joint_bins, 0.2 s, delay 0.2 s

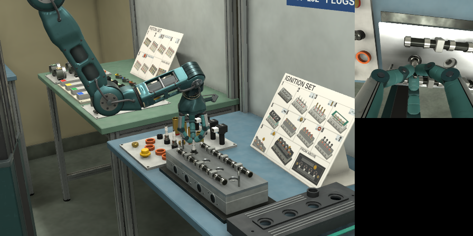R joints -5 17 89 39 -94 110, 479 105 117, -1 0 -100, -14 -99 0, 5, tips 0 -8 152, 10 6 150, -12 7 152. Torso joints 845. Base. Camera 180 -1392 715, 16 93 -33, 98 -18 -6

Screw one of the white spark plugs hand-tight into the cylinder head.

118 119 141 89 155 198 36 128 131 126 124 126 123 133 125 122 128 128 128 128
